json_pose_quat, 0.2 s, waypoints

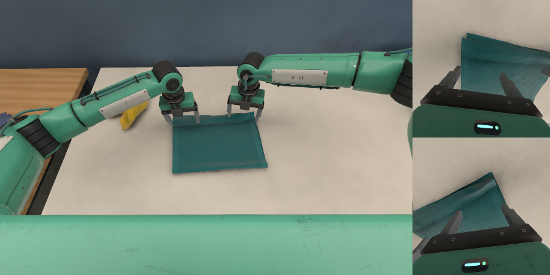R 600 -141 72, -6 -3 -100, -23 -97 4, 94. L 578 82 71, 0 -13 -99, 4 -99 13, 93. Base. Head 0 57. Camera 126 0 664, 54 0 -84, 0 -100 0
{"right": {"position": [0.600, -0.141, 0.072], "rotation": [0.017, 0.993, -0.116, -0.026], "gripper": 0.094}, "left": {"position": [0.578, 0.082, 0.071], "rotation": [0.068, 0.997, 0.021, 0.000], "gripper": 0.093}, "base": [0.000, 0.000, 0.000], "head": [-0.002, 1.000]}

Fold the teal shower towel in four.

{"right": {"position": [0.590, -0.136, 0.066], "rotation": [0.009, 0.999, -0.046, -0.017], "gripper": 0.099}, "left": {"position": [0.575, 0.070, 0.065], "rotation": [0.033, 0.999, 0.021, 0.001], "gripper": 0.099}}
